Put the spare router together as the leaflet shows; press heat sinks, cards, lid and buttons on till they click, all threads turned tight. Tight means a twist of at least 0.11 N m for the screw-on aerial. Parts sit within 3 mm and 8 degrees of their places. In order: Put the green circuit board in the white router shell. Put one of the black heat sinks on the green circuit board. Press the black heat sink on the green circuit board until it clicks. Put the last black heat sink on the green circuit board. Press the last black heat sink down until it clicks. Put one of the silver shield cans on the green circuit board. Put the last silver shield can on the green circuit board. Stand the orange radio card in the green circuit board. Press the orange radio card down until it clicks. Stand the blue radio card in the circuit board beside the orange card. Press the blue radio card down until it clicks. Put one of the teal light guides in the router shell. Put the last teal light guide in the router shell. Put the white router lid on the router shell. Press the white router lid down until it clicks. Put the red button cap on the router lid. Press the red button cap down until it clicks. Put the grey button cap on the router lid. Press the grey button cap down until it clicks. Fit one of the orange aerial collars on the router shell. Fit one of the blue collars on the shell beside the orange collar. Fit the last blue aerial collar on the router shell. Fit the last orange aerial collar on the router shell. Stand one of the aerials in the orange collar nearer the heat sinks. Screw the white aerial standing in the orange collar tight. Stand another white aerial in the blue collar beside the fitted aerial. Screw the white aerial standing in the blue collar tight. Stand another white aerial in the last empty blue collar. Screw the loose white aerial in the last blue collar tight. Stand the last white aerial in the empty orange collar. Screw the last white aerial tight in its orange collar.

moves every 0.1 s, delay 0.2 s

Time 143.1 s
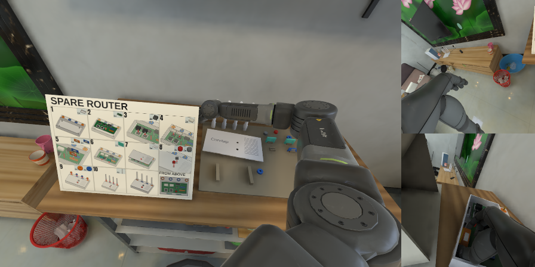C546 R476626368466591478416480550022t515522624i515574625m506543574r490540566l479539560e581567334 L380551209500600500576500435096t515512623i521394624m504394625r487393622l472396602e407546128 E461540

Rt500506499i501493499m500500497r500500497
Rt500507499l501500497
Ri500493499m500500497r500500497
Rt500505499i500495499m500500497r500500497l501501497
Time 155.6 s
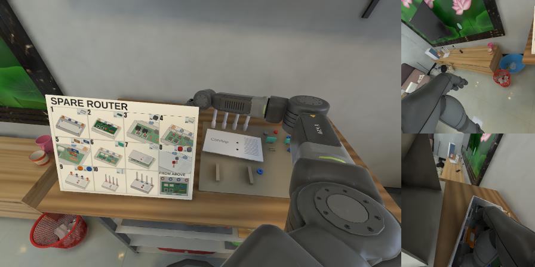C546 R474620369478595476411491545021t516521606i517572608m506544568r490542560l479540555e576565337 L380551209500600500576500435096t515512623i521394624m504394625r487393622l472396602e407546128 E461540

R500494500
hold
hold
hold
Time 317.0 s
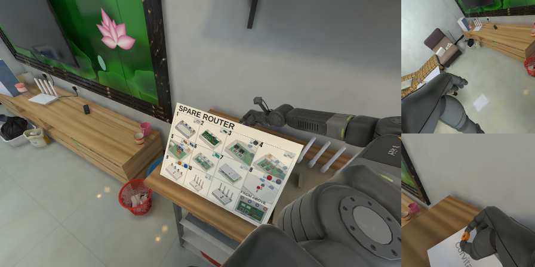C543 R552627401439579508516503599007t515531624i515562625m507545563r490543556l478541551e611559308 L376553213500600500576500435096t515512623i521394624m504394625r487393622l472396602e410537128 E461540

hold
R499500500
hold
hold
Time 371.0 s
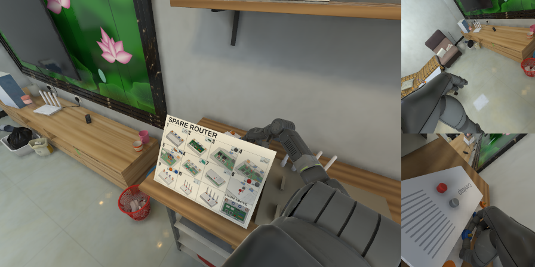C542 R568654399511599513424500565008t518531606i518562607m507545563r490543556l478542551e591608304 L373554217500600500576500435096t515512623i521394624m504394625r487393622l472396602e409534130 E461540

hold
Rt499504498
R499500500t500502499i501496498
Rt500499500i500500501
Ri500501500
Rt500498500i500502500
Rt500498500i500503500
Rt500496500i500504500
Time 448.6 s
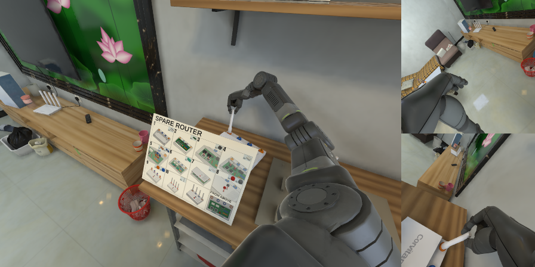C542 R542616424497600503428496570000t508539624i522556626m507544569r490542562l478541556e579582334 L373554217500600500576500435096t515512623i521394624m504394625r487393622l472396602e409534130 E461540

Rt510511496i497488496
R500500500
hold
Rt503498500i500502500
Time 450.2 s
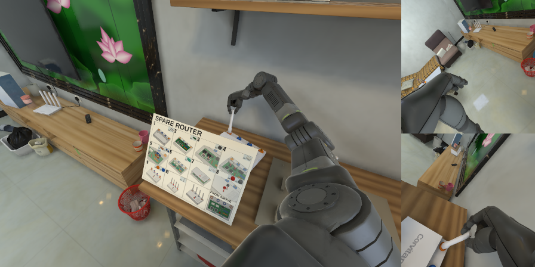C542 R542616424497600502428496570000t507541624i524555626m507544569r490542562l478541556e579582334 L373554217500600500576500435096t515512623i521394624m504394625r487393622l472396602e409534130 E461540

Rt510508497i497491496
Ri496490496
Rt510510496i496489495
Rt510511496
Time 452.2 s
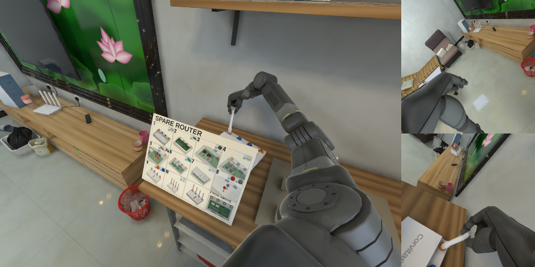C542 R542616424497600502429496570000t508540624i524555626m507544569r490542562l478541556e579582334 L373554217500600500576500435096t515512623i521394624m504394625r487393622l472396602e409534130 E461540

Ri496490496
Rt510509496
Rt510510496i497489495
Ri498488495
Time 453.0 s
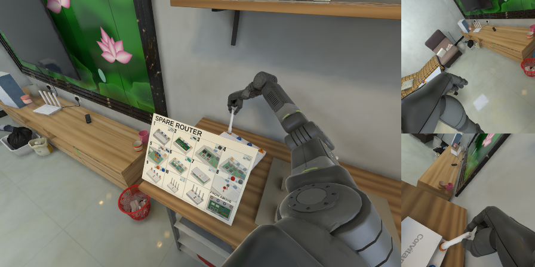C542 R542616424497600502428496570000t514536624i516558626m507544569r490542562l478541556e579582334 L373554217500600500576500435096t515512623i521394624m504394625r487393622l472396602e409534130 E461540

Rt500496500i501503500
Rt494499500i505501500
Rt490503500i509497500
Rt489506500i510495500
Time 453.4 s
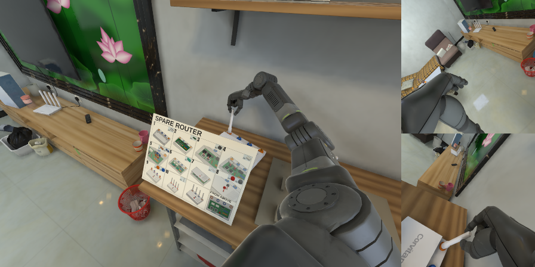C542 R542616424497600502428496570007t514532624i517562626m507544569r490542562l478541556e579582334 L373554217500600500576500435096t515512623i521394624m504394625r487393622l472396602e409534130 E461540

Rt494507499i506494499
Rt502508499i500492498
Rt508511498i495489497
Rt510511498i495488497
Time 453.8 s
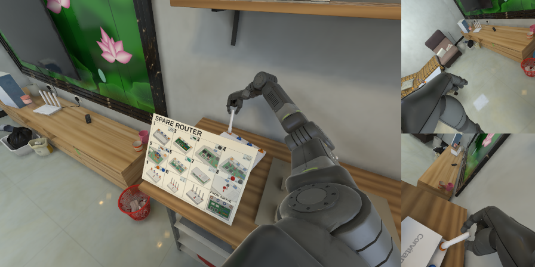C542 R542616424497600502429496570000t505539624i526556625m507544569r490542562l478541556e579582334 L373554217500600500576500435096t515512623i521394624m504394625r487393622l472396602e409534130 E461540

Rt510506499i496492497
hold
Rt510507498i496492496
Rt510508497i496491496
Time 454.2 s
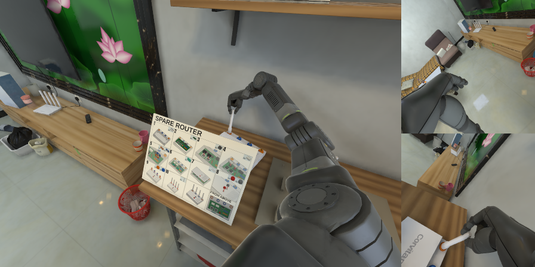C542 R542616424497600503428496570000t508540624i524555626m507544569r490542562l478541556e579582334 L373554217500600500576500435096t515512623i521394624m504394625r487393622l472396602e409534130 E461540

Ri496490496
Rt510510496
Ri498488496
Rt509512496
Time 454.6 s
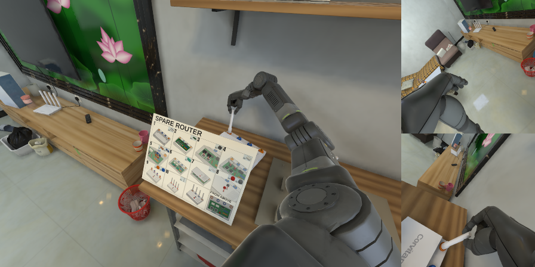C542 R542616424497600502428496570000t510538624i519557626m507544569r490542562l478541556e579582334 L373554217500600500576500435096t515512623i521394624m504394625r487393622l472396602e409534130 E461540

hold
Rt503498500i499501500
Rt502495500i499504500
Rt501495499i500504499
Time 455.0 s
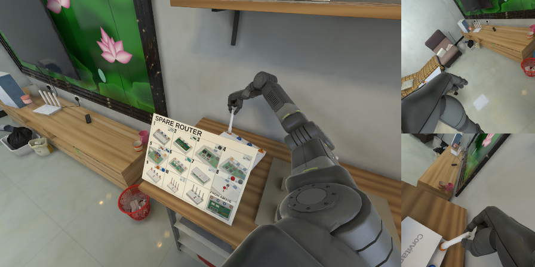C542 R542616424497600503428496570000t515537624i516558626m507544569r490542562l478541556e579582334 L373554217500600500576500435096t515512623i521394624m504394625r487393622l472396602e409534130 E461540

R499500500t496497499i503503499
Rt491501500i508500500
Rt489505500i510496500
Rt492507500i508494500
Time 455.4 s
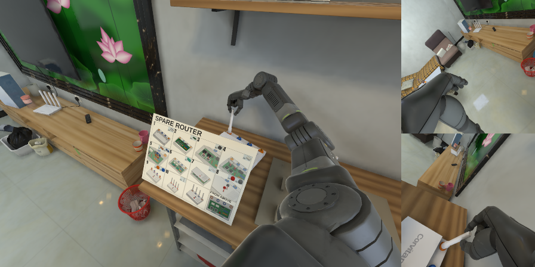C542 R542616424497600502428496570006t513532624i518562625m507544569r490542562l478541556e579582334 L373554217500600500576500435096t515512623i521394624m504394625r487393622l472396602e409534130 E461540

Rt498508500i502493499
Rt506510499i497490498
Rt510511498i495488496
Rt510506499i495491497
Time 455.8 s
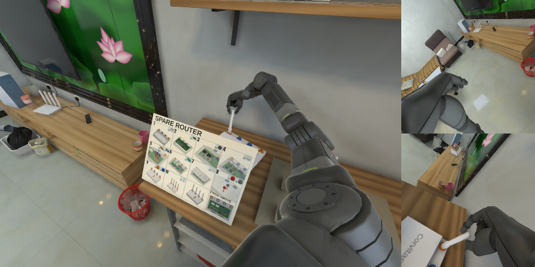C542 R542616424497600502428496570000t505539624i526556625m507544569r490542562l478541556e578582334 L373554217500600500576500435096t515512623i521394624m504394625r487393622l472396602e409534130 E461540

Rt510506499
Rt510506498
Rt510508497i497491496
Ri497490496
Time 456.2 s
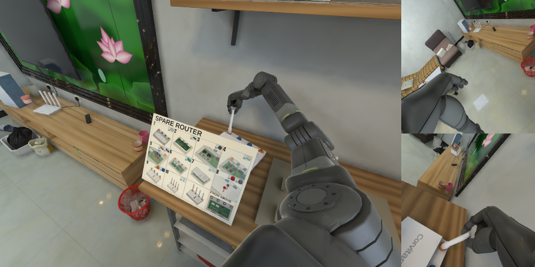C542 R542616424497600503428496570000t508540624i522556626m507544569r490542562l478541556e579582334 L373554217500600500576500435096t515512623i521394624m504394625r487393622l472396602e409534130 E461540

Rt510510496
Ri497489496
hold
Rt509512496
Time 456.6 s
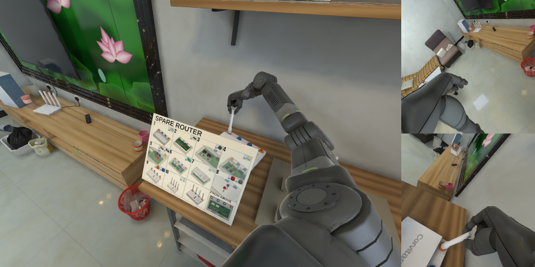C542 R542616424497600502428496570000t510538624i520557626m507544569r490542562l478541556e579582334 L373554217500600500576500435096t515512623i521394624m504394625r487393622l472396602e409534130 E461540

Rt504499500i498501500
Rt503496500i499504500
Rt502495500i499505500
Rt499497500i502503500
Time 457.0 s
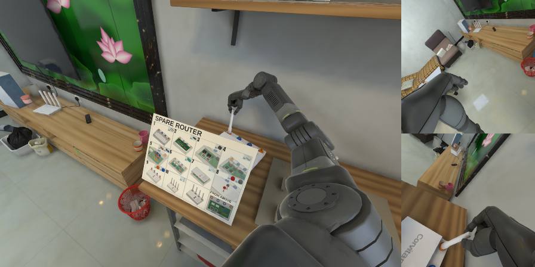C542 R542616424497600502428496570001t514535624i516559626m507544569r490542562l478541556e578582334 L373554217500600500576500435096t515512623i521394624m504394625r487393622l472396602e409534130 E461540

Rt493500500i506501500
Rt489503500i510497500
Rt490506500i510495500
Rt496507499i505494499
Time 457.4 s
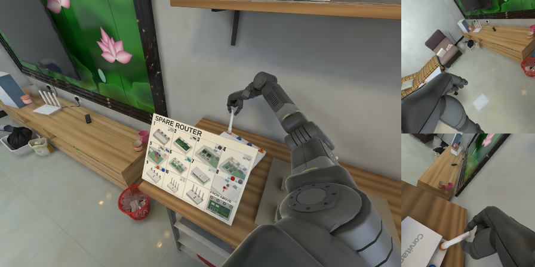C542 R542616424497600502428496570006t511532624i520562626m507544569r490542562l478541556e579582334 L373554217500600500576500435096t515512623i521394624m504394625r487393622l472396602e409534130 E461540

Rt503509499i498491498
Rt509511498i495488496
Rt510511498i495488496
Rt510506499i496492497
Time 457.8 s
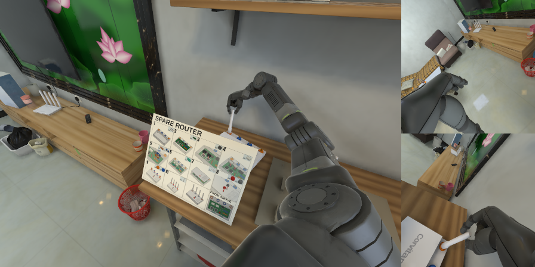C542 R542616424497600502428496570000t507541624i525555625m507544569r490542562l478541556e579582334 L373554217500600500576500435096t515512623i521394624m504394625r487393622l472396602e409534130 E461540

hold
Rt510507498
Rt510508497i497491496
Ri497490496
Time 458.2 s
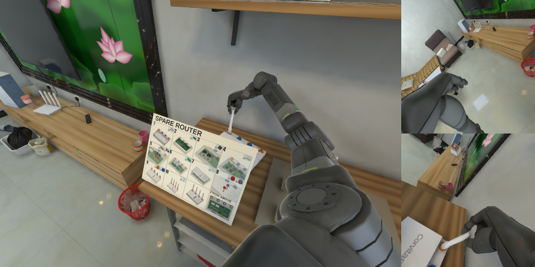C542 R542616424497600503428496570000t508540624i523556626m507544569r490542562l478541556e579582334 L373554217500600500576500435096t515512623i521394624m504394625r487393622l472396602e409534130 E461540

Rt510510496i497489495
Ri497489496
hold
hold
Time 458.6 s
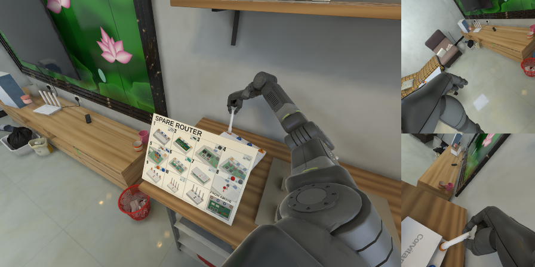C542 R542616424497600502428496570000t510538624i520557626m507544569r490542562l478541556e579582334 L373554217500600500576500435096t515512623i521394624m504394625r487393622l472396602e409534130 E461540

Rt504497500i499503500
Rt503494500i499505500
Rt502495500i501505500
Rt496498500i504502500
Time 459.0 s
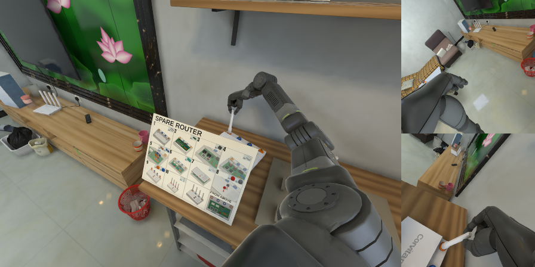C542 R542616424497600502428496570003t513535624i517560626m507544569r490542562l478541556e579582334 L373554217500600500576500435096t515512623i521394624m504394625r487393622l472396602e409534130 E461540

Rt492502500i508498500
Rt491505500i509495500
Rt494506500i506494499
Rt500508500i500493499
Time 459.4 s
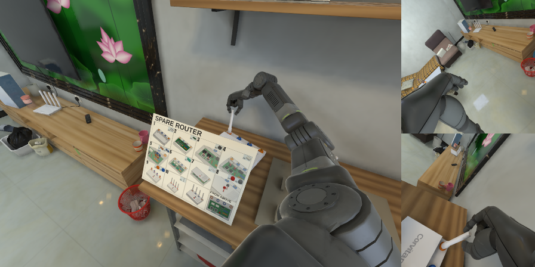C542 R542616424497600502429496570004t508533624i523561626m507544569r490542562l478541556e579582334 L373554217500600500576500435096t515512623i521394624m504394625r487393622l472396602e409534130 E461540

Rt507510498i496490497
Rt510511498i494488497
Rt510506499i495491497
Ri497492497
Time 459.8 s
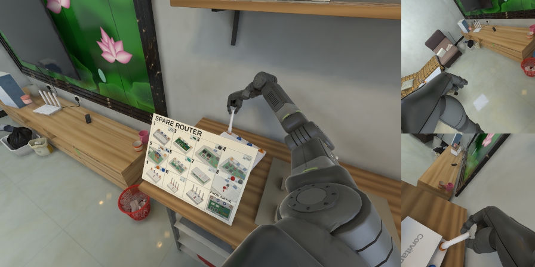C542 R542616424497600502429496570000t506541624i525555625m507544569r490542562l478541556e579582334 L373554217500600500576500435096t515512623i521394624m504394625r487393622l472396602e409534130 E461540

Rt510506499i498493497
hold
Rt510507498i498492497
hold
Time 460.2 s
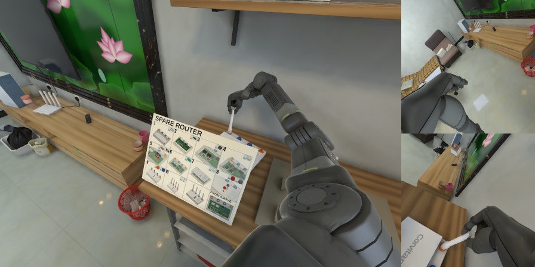C542 R542616424497600502428496570000t507541624i523555626m507544569r490542562l478541556e579582334 L373554217500600500576500435096t515512623i521394624m504394625r487393622l472396602e409534130 E461540

Ri497491497
Rt510508498
Ri498491496
Rt502498500i501501499
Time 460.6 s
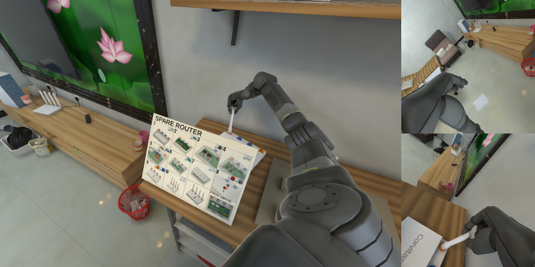C542 R542616424497600502428496570000t507540624i521556626m507544569r490542562l478541556e579582334 L373554217500600500576500435096t515512623i521394624m504394625r487393622l472396602e409534130 E461540

Rt501495500i503504499
Rt500495500i503504500
Rt499497500i503502500
Rt497500500i503500500
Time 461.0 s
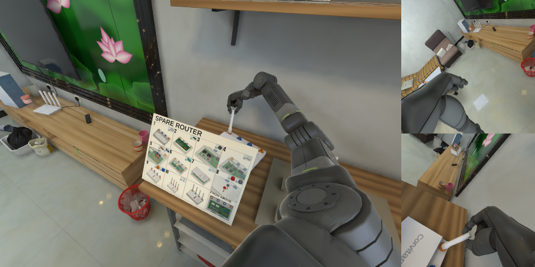C542 R542616424497600502428496570001t507536624i523559625m507544569r490542562l478541556e578582334 L373554217500600500576500435096t515512623i521394624m504394625r487393622l472396602e409534130 E461540

Rt496502500i503498500
Rt497503500i503498500
Rt501505500i500495500
Rt506508499i496492498
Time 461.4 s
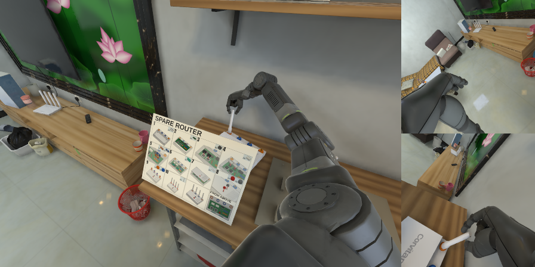C542 R542616424497600502429496570000t503536624i527558625m507544569r490542562l478541556e579582334 L373554217500600500576500435096t515512623i521394624m504394625r487393622l472396602e409534130 E461540

Rt510511499i494488497
Rt511507499i495492497
hold
Ri498493498
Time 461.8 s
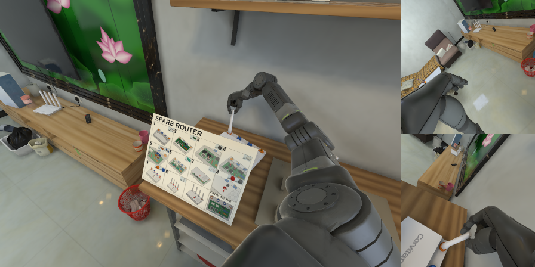C542 R542616424497600502428496570000t506541624i524554626m507544569r490542562l478541556e579582334 L373554217500600500576500435096t515512623i521394624m504394625r487393622l472396602e409534130 E461540

hold
hold
Ri498492497
hold
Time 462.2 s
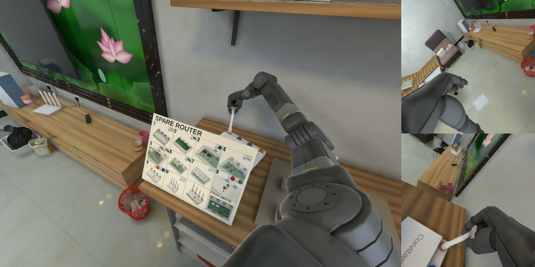C542 R542616424497600502428496570000t507540624i523555626m507544569r490542562l478541556e579582334 L373554217500600500576500435096t515512623i521394624m504394625r487393622l472396602e409534130 E461540

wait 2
Rt508510498i498490496
Rt504505498i499495497
Rt500499500i502501499
Rt498496500i503504500
Rt500495500i501505500
Rt504494500i497505500
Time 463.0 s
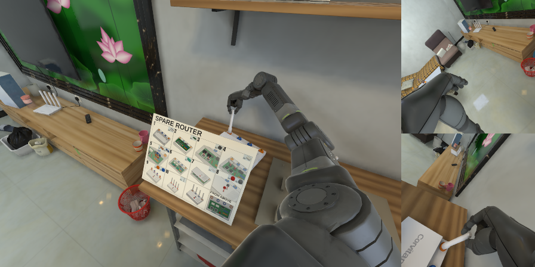C542 R542616424497600502428496570000t505538624i525557625m507544569r490542562l478541556e578582334 L373554217500600500576500435096t515512623i521394624m504394625r487393622l472396602e409534130 E461540

Rt507494500i493505500
Rt508496500i492503500
Rt499501500i501499500
Rt501500500i500499500m500499503r500500502l500500501
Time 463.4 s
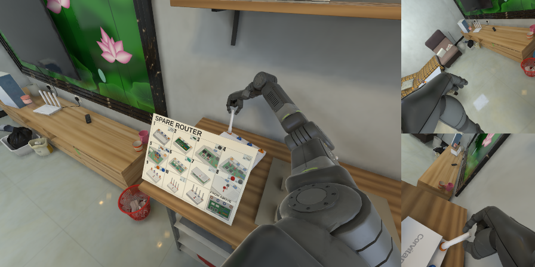C542 R542616424497600502429496570006t512532624i518563625m507544569r490542562l478541556e579582334 L373554217500600500576500435096t515512623i521394624m504394625r487393622l472396602e409534130 E461540

Rt503499501i497500500m499499505l500500502
Rt505500501r500499504l501498504
Rt503504500i497497500l501498503
Rt501505500i500496500r500499502
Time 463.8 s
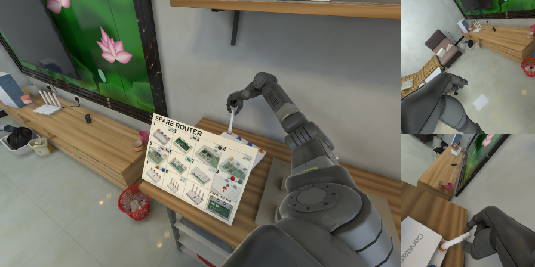C542 R542616424497600502429496570005t515532624i516562625m506543574r490541565l479540559e579582334 L373554217500600500576500435096t515512623i521394624m504394625r487393622l472396602e409534130 E461540

Rt500505500i500495500
Rt500502499
Rt503523490i504477490m500500498r500500498l500500498
Rt506540477i509461476m500500497r500500497
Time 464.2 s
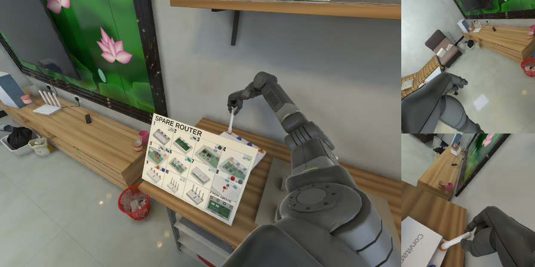C542 R542616424497600502429496570001t515535624i516559626m506543574r490540566l479539560e579582334 L373554217500600500576500435096t515512623i521394624m504394625r487393622l472396602e409534130 E461540

Rt508548467i511454464m500500497r500500497l501500497
Rm500500497r500500497l501501497
Rt508547467m500500497r500500497
Rt507540475i509458472m500500497r500500497l501500498
Rt505533482i507462479m500500497r500500497l500500498
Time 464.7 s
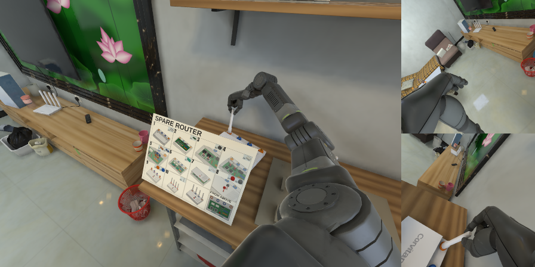C542 R542617424497600502428496570000t515540622i516560625m506544570r490540562l479540556e578582334 L373554217500600500576500435096t515512623i521394624m504394625r487393622l472396602e409534130 E461540

Rt504526488i506468486m500500497l500500498
Rt503521491i504473489m500500497r500501497l500500498
Rm500500497l500501498
hold
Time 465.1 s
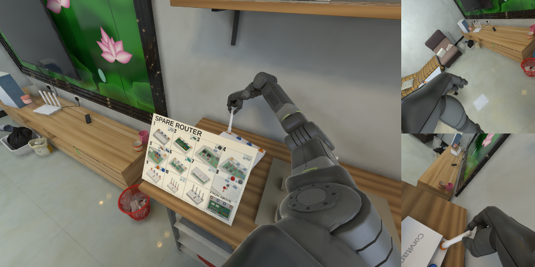C542 R542616424497600503428496570000t514538623i516559625m506544566r490540559l479540553e579582333 L373554217500600500576500435096t515512623i521394624m504394625r487393622l472396602e409534130 E461540

Rt504527487i504470485m500501498r500501498l500501499
Rt504532483i505466481l500501499
Rt506537480i507461477r499501499
Rt507541475i509458472r499502499
Rt506538478i508460475m500501499
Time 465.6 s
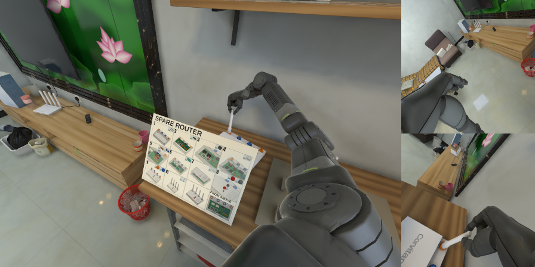C542 R542617424497600503429496570000t514539623i516559625m506545563r490542556l478541551e579582333 L373554217500600500576500435096t515512623i521394624m504394625r487393622l472396602e409534130 E461540

Rt505533482i507464480l500501499
Rt504526488i505471486m500501499r500501499
Rt504524490i505473488
Rt505529486i506468484
Rt505534481i507463479m500499500
Rt505531484i507466482
Rt506534481i508464479r500500501
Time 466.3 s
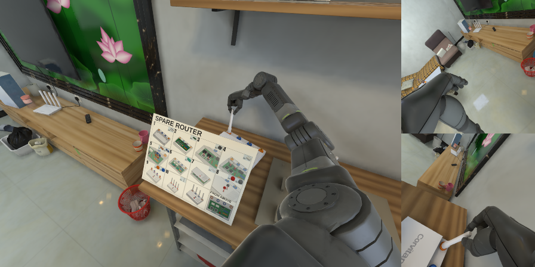C542 R542616424497600503428496570000t514539623i516559625m506545562r490544556l478543550e579582334 L373554217500600500576500435096t515512623i521394624m504394625r487393622l472396602e409534130 E461540

Rt506537479i508461476
Rt505530485i507467483m500501499r500500499
Rt504523490i505474488r500500499
Rt504524489i505473487m501500500
Rt504523490i505474488m500499501
Rr500500501
Rt504527487i505470485l501499501
Rt505532483i507466481
Rt506537479i508461477
Rt507541475i509458472
Rt507538478i509460475
Rt506531484i507466482m500501499r500500498l500501499
R499499500500501500500t504523489i505473487
R500499500500503500500t504524489r500500499
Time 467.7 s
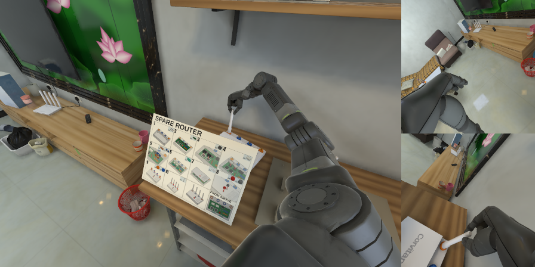C542 R542616424497600503429496570000t514539623i516559625m506545562r490544555l478542550e579582334 L373554217500600500576500435096t515512623i521394624m504394625r487393622l472396602e409534130 E461540

R500499499500504500500t504523490i505474489m500500501
R500499499500505500500i504474488r500500501l500500501
R499499499500505500500
R499499500500504500500t504524489i505473487
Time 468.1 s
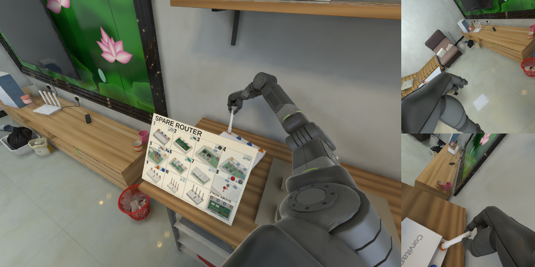C542 R542616424497600503432496573000t514538623i516559626m506546562r490544555l478543550e580582333 L373554217500600500576500435096t515512623i521394624m504394625r487393622l472396602e409534130 E461540

R499499500500504500500t505529485i505468483
R500499500500504500500t506533483i506465481
R500499499500504500500t505526489i504473487
R500499500499504500500t505523490i504475488
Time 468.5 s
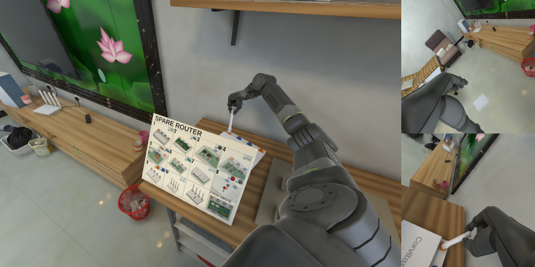C542 R542617424497600503437496577000t513539623i517559625m506546562r490544556l478543551e581582332 L373554217500600500576500435096t515512623i521394624m504394625r487393622l472396602e409534130 E461540

R499499500499505500500
R499499500500505500500t506526488i505473487
R500499499500504500500t506524490i505475489
R500499500500504500500
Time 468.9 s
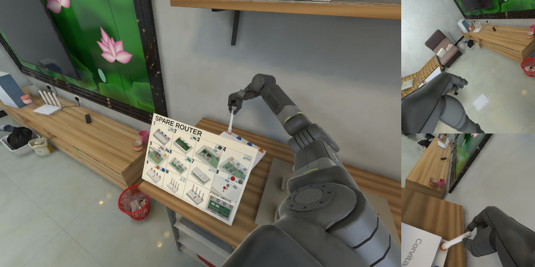C542 R542617424497600503442496581000t513538624i516559625m506546562r490544556l478543551e581582332 L373554217500600500576500435096t515512623i521394624m504394625r487393622l472396602e409534130 E461540

R499499500500504500500t506525489i505474488l501499500
R499499500500504500500t507528486i506471485
R499499499500504500500t506524489i505475488
R499499500500505500500i505475489
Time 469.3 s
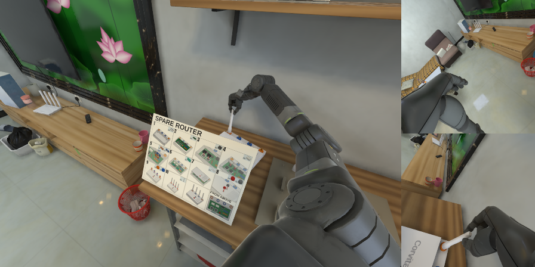C542 R542617424497600503446496584000t513538623i516558625m506546562r490543556l478542551e582582331 L373554217500600500576500435096t515512623i521394624m504394625r487393622l472396602e409534130 E461540

R499499500500505500500
R499499500500504500500t507524489
R499499499500504500500
R500499500499504500500
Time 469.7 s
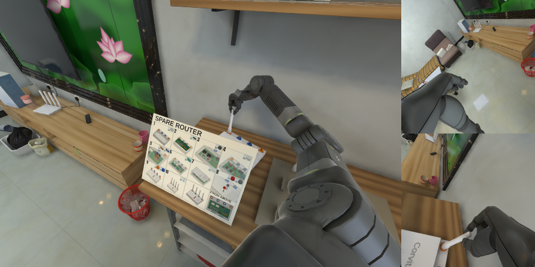C542 R542617424497600503451496587000t512538623i516558625m506546562r490543556l478542551e583582331 L373554217500600500576500435096t515512623i521394624m504394625r487393622l472396602e409534130 E461540

R500499500499504500500
R499499500500504500500t508525489i505474488
R499499500500503500500t509530485i506470484
R499499500500502500500t509527487i506472486
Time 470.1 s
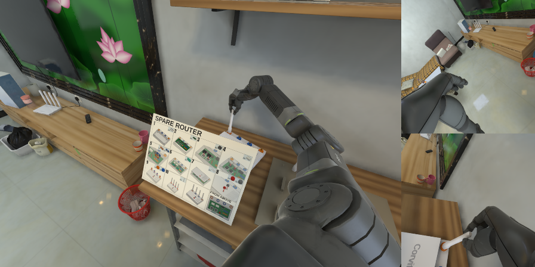C542 R542617424497600503455496589000t512538623i516558625m506546562r490543556l478542551e583582330 L373554217500600500576500435096t515512623i521394624m504394625r487393622l472396602e409534130 E461540

R499499500500502500500t508524490i504476489
hold
R500499500500502500500t509525489
hold
